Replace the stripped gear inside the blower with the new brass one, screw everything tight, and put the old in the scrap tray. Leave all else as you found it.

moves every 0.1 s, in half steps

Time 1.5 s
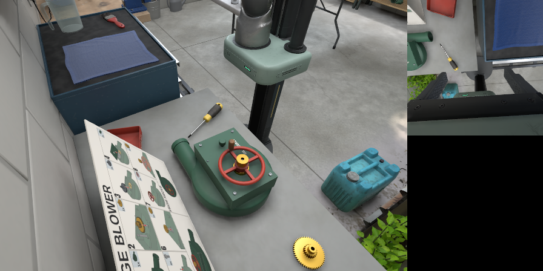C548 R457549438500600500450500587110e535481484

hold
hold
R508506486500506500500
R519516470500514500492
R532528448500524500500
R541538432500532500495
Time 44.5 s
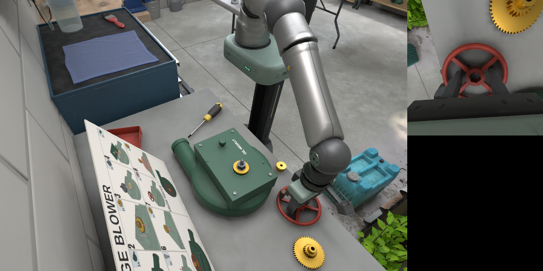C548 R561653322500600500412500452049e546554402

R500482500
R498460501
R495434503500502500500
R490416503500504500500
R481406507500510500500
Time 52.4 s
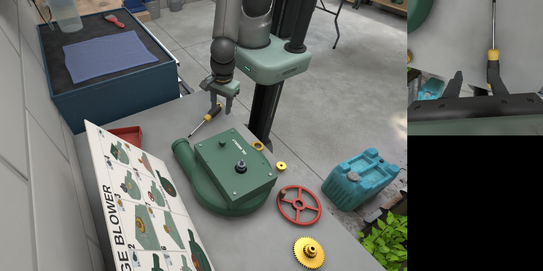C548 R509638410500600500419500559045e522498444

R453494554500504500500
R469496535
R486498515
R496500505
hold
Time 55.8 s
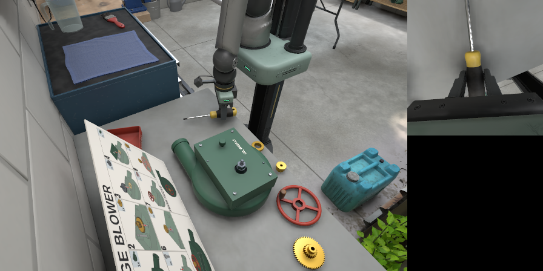C548 R513650412500600500490500599032e526504434

R500520500
hold
R500502500
hold
hold
R500500500500500500513
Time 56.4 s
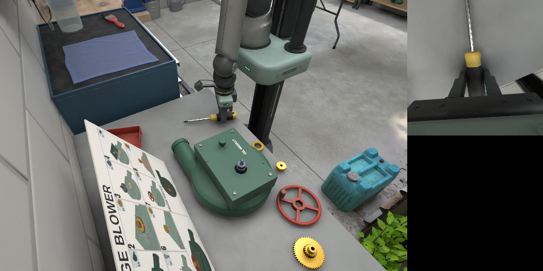C548 R513652411500600500490500599032e525506432

hold
hold
hold
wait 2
R500482500
R496460498498502501500
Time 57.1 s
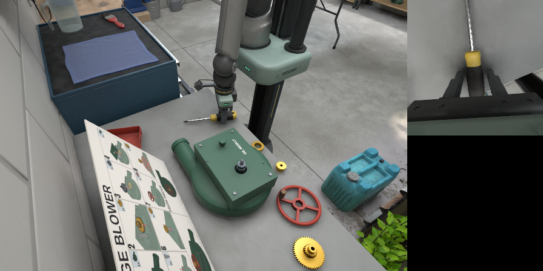C548 R513651411500600500490500599045e525505433

R485440490493510504500
R470432481486520508503
R448452468477534512500
R432476457467546515500
R426482453462548518500
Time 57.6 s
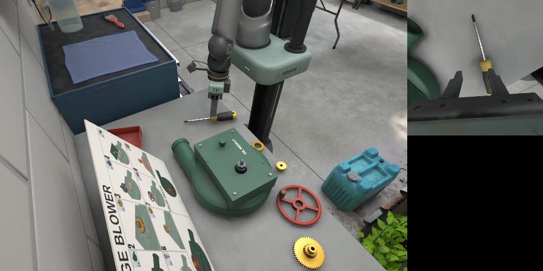C548 R501638404489598483515518597048e528497444

R431474455460544519500
R443460455458536520500
R456448457459526522500e490488527
R479434461462514525500e513482525
R501426462466500532500e528480520
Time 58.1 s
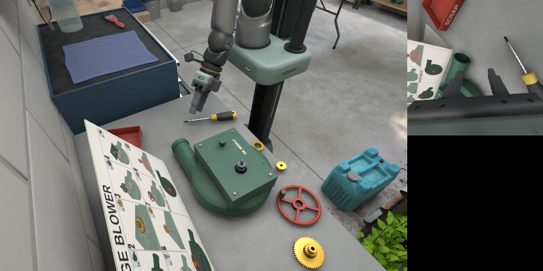C548 R488625392462581455533557575048e524494450

R524430467476486542500
R548442471490480553500
R560474483507482559500
R558508496524488560500
R550536510532498558500
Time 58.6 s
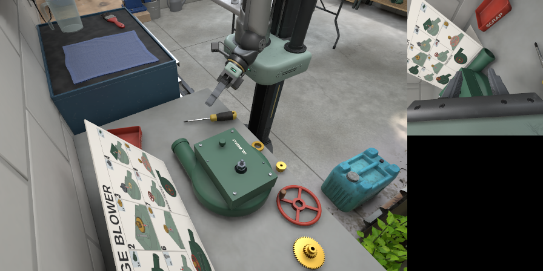C548 R500614386437555445491565575048e541495443

R542552524534508554500
R537558539536514548500
R531556549534516545500
R529554557531518544500
R530554561530520543500
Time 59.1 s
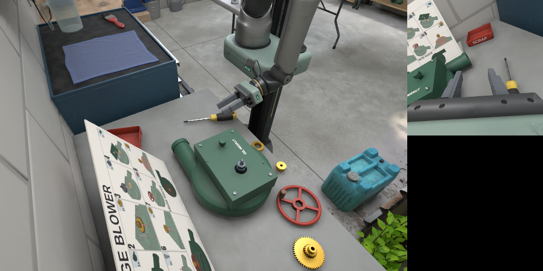C548 R510629398411533469478529593048e563519419

R530554561530520543500
R528550558529520541500
R522538545523516531500
R516524530514510520500
R506512515506506510500
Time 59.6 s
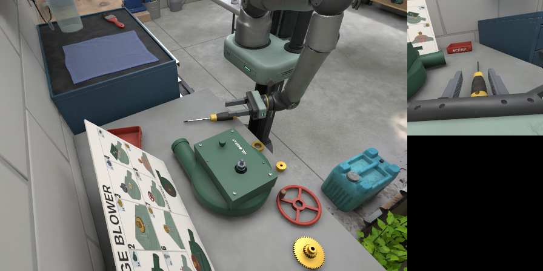C548 R516640411401507488488501599048e576546408

R502504503
hold
hold
R498514501
R498528501
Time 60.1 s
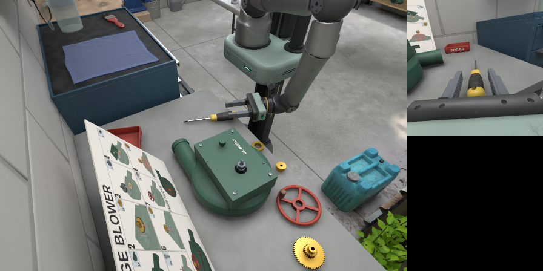C548 R516643412401506489489500599048e577549408

R497534499500498500500
R499532498
R500524500
R500516500
R500508500
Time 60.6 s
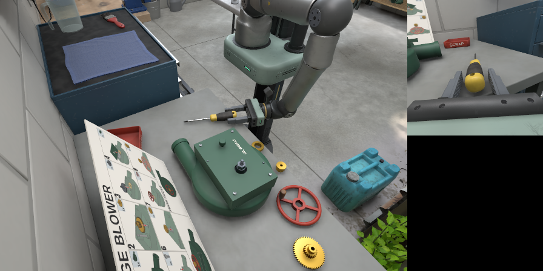C548 R516650412401506489489500599048e577556406

hold
hold
R500500500500500500460
R500500500500500500460
R500500500500500500460
R500500500500500500490
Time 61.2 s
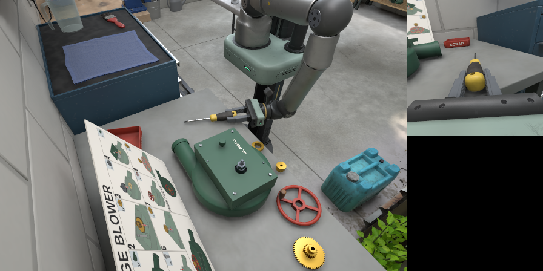C548 R516650412401506488488500599032e577557406

R500500500500500500490
R500500500500500500490
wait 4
R500484500
R500466500497500499500
R496452498488500496500
R489442493475500494500
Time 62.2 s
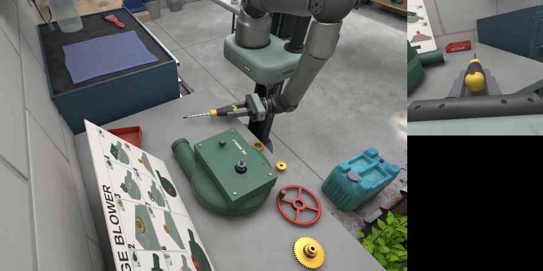C548 R516642411401508488488507599032e577549408

R478428483451500487500
R470416476429498479500
R464408475419498478500
R465408472417498477500
R464414463418496472500
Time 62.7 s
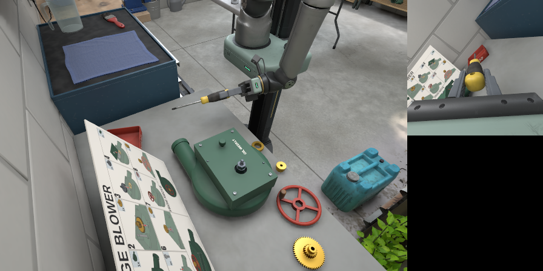C548 R507618404404517477496571570032e569521419

R462420453421492465500
R462432444431490462500
R463442438439488460500
R467448429447484457500
R469450421456480457500
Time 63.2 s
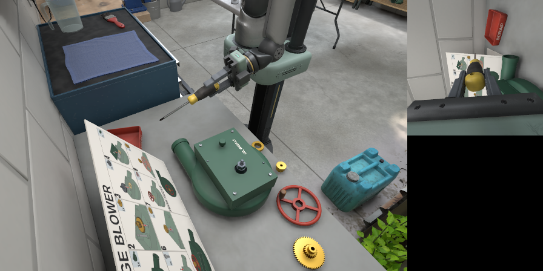C548 R497600387418532452526595518032e552497440

R470450415467476459500
R473450411477472462500
R476452412490468464500
R477454418502466468500
R477458434516468472500
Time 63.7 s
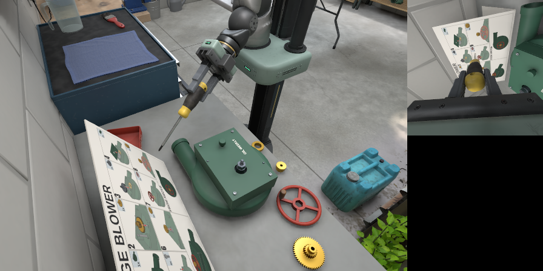C548 R489587364449550430554582520032e540488457

R479464452527470475500
R485470471535478477500
R493476488539488479500e536502486
R510476497539494479500e544508476
R513480511541502478500e537510473
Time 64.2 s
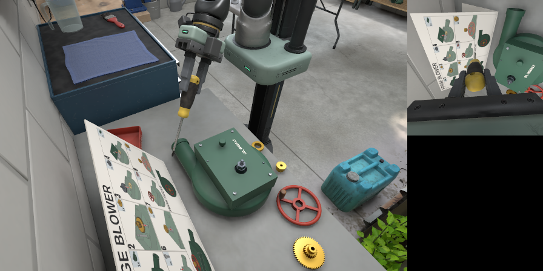C548 R488580359473581448565555552032e543487458

R536480518540510476500
R559478521538516475500
R574478523538520475500
R584478524537524473500
R592482525536524474500
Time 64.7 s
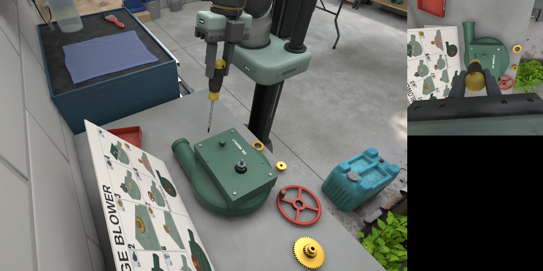C548 R506573366489598485584517551032e551489453

R586490523534522475500
R559512514524516481500
R529532506511508491500
R511526503
R504510500501500497500
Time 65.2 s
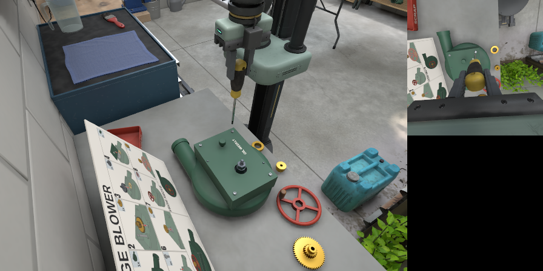C548 R517576369499600500590501544032e553492448

hold
hold
R502512499
R502526499
R502532499
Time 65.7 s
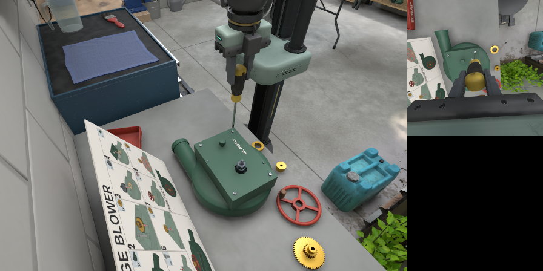C548 R517580369500600500590500544032e553493447

R500528500
R500520500
R500512500
R500506500
R500508500500492500500
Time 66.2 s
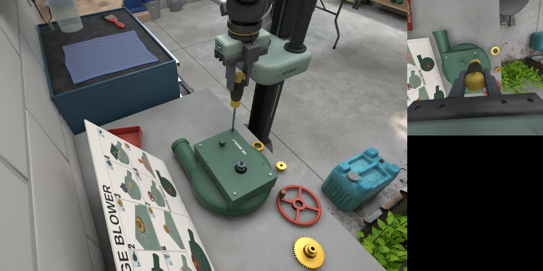C548 R517584369500600500589500545032e553494445

R502506499500450500500
R502506499500406500500
R500506500499388498500
R500506500499386498500
R501506502500384500500
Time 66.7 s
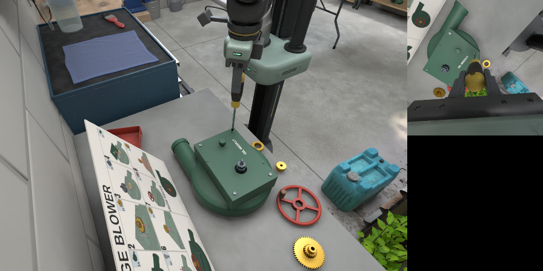C548 R517584369499600500519500598032e548492447

R501506502500384500500
R500506500499384498500e484498505
R500506500502384499500
R502506499500384500500
R498506501499384498500
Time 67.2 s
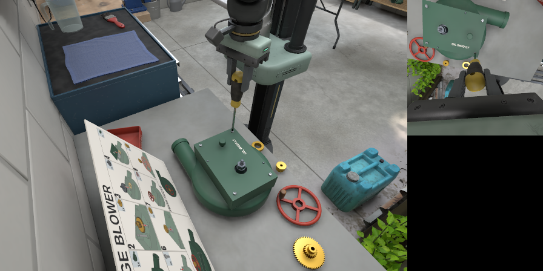C548 R517584369499600500420500560032e543491449

R498506501499384498500
R500506500500386500500
R500506500500386500500
R500506500500384500500
R500506500500384500500
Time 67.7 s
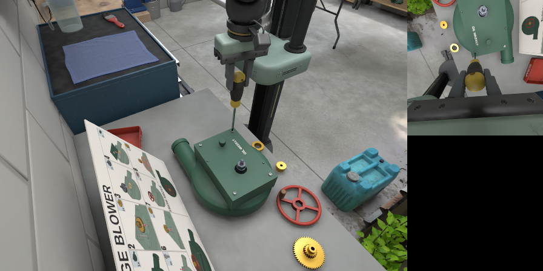C548 R517584369500600500411500455032e537491450

R500506500500384500500
R500506500500384500500e487502501
R500506500500384500500
R500506500500384500500
R499506498500384500500
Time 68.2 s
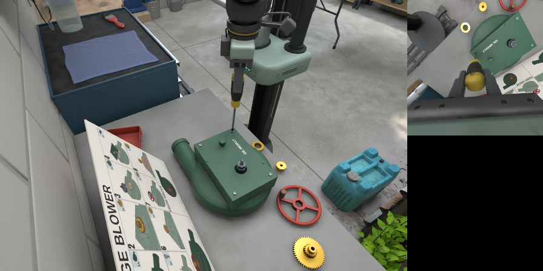C548 R517584369500600500500500400032e532491451

R499506498500384500500
R499504498500394500500
R500504500500434500500
R500506500500476500500
hold
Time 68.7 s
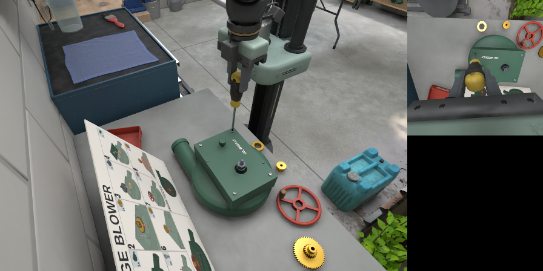C548 R517584369500600500559500420032e528492452

hold
R500502500
R500498500
R500494500
R500490500500508500500
R500494500500550500500
R500498500500594500500
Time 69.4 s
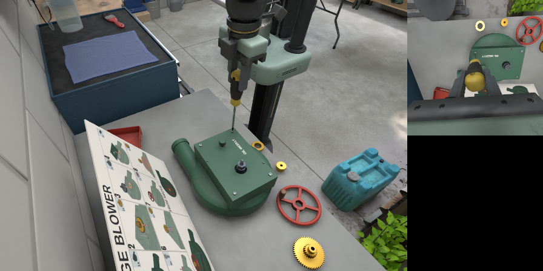C548 R517583369500600500545500411032e529492452

R501500502500610500500
R501500502500614500500
R500500500500614500500e526498496
R500500500500614500500
R501500502500614500500
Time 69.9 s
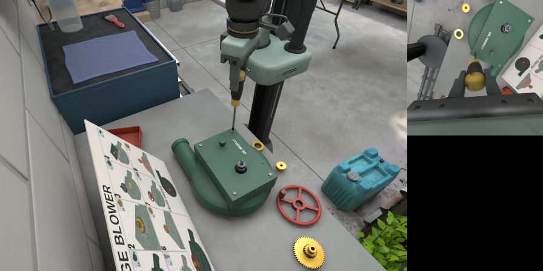C548 R517583369500600500441500419032e535491451

R498500501500614500500
R500500500500614500500
R502500499502614499500
R500500500502614499500
R500500500500614500500
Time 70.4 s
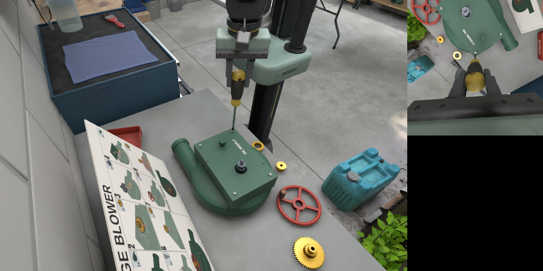C548 R517583369500600500401500517032e539491450

R503500501500614500500
R502500499500616500500e526500494
R500500500500614500500
R502498499500614500500
R500500500500614500500
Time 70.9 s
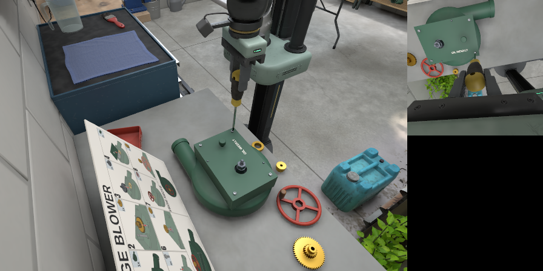C548 R517583369500600500471500596032e545491449

R499500498500614500500
R500500500500614500500
R500500500500614500500
R500500500500614500500e528508488
R499500498500608500500
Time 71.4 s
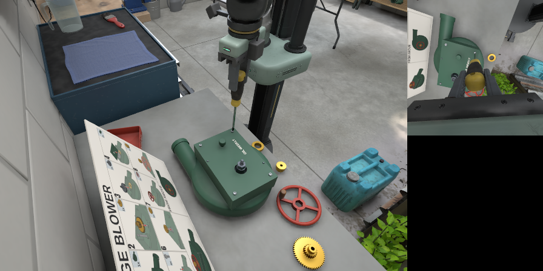C548 R517583369500600500573500569032e551493446

R499502498500566500500
R498506501500522500500
R500508500
R502508499500490500500
R502506499500450500500
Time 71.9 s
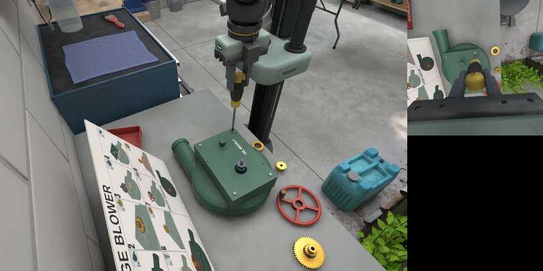C548 R517584369500600500588500547032e553493445

R500506500500408500500
R500506500500388500500
R500506500500382500500
R500506500499382498500
R498506501499384498500
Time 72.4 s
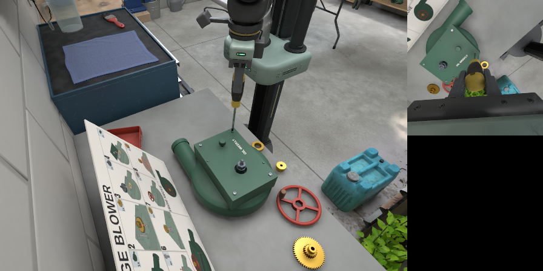C548 R517584369500600500507500600032e547492447

R501506502500384500500
R501506502500384500500
R500506500500382500500
R498506501500382500500e485500502
R498506501500384500500
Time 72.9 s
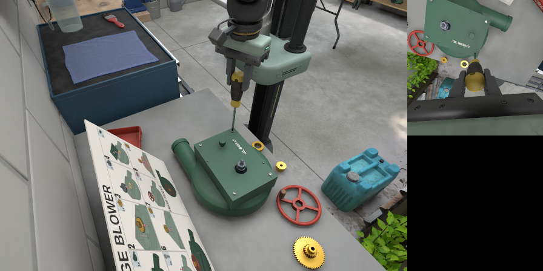C548 R517584369500600500414500551032e541491449

R500506500500384500500
R499506498500384500500
R499506498500384500500
R500506500500382500500
R500506500500382500500
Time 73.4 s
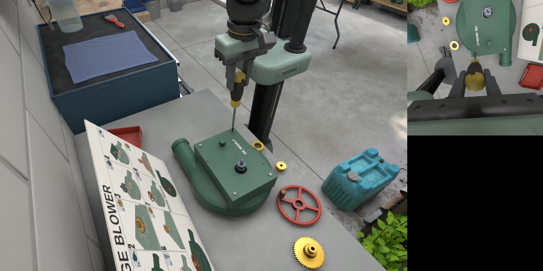C548 R517584369500600500416500446032e536491451

R500506500500384500500
R499506498500384500500
R497506499500382500500e484502500
R499506498500382500500
R500506500500384500500
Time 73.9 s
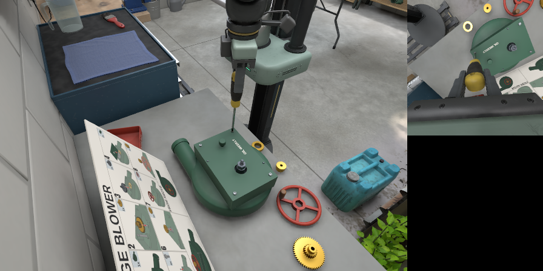C548 R517584369500600500511500401032e530491451

R500506500500392500500
R500506500499432498500
hold
R500506500500496500500
hold
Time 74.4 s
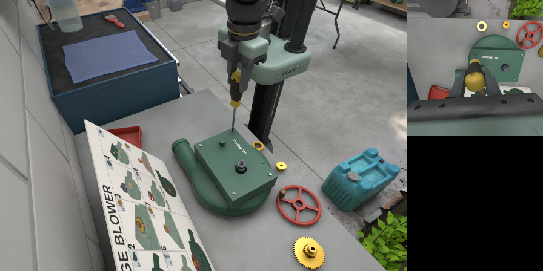C548 R517584369500600500559500419032e528492452

hold
R500502500
R500498500
R500494500
R500492500500506500500
R500494500500548500500
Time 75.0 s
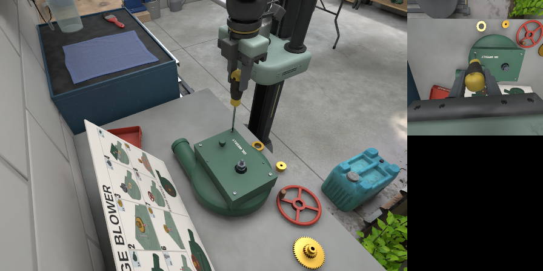C548 R517583369500600500553500415032e528492452

R500498500500594500500
R500498500500612500500
R500498500500614500500
R500500500500614500500
R501500502500614500500
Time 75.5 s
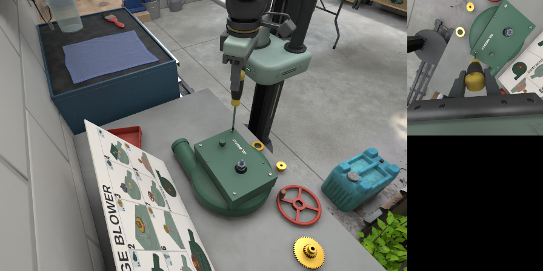C548 R517583369500600500450500413032e532491452

R501500502500614500500e525498495
R500500500500614500500
R500500500500614500500
R500500500500614500500
R503500501500614500500
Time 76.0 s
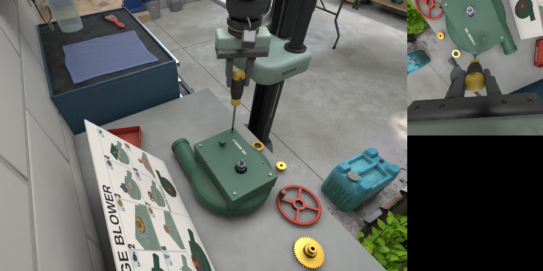C548 R517583369500600500400500505032e538491451

R500500500500614500500
R500500500500614500500
R502500499500614500500
R502500499500616500500e524504493
R500500500500616500500
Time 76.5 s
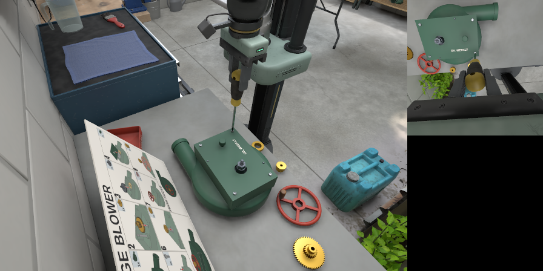C548 R517583369500600500461500592032e543491449

R500500500500614500500
R500500500500614500500
R500500500500614500500
R499500498498614501500
R499500498498614501500e527506491
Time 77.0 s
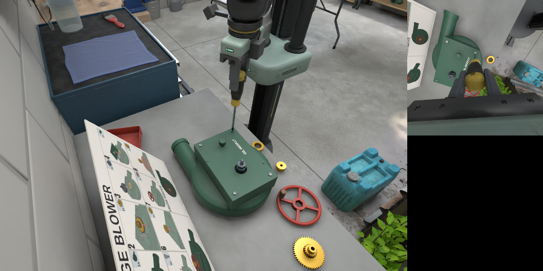C548 R517583369500600500565500576032e549492447

R500500500500606500500
R500502500500566500500
R498506501500522500500
R500508500
R502508499500492500500
